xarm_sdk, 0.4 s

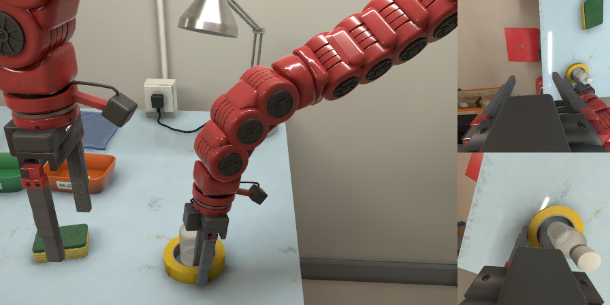R 558 22 19, 16 6 -99, 34 -94 0, 24. L 683 203 255, 0 0 -100, 0 -100 0, 80. Camera 470 621 589, 6 -87 -48, -100 -6 0
right.set_servo_cartesian([558.4, 21.8, 19.1, -179.7, -9.8, 20.1])
right.set_gripper_position(250)
left.set_servo_cartesian([683.2, 203.4, 255.0, -180.0, 0.1, 0.1])
left.set_gripper_position(850)

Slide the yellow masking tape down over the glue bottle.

right.set_servo_cartesian([559.6, 23.1, 43.9, -179.8, -9.9, 20.1])
left.set_servo_cartesian([683.3, 203.4, 254.8, -180.0, 0.0, 0.1])
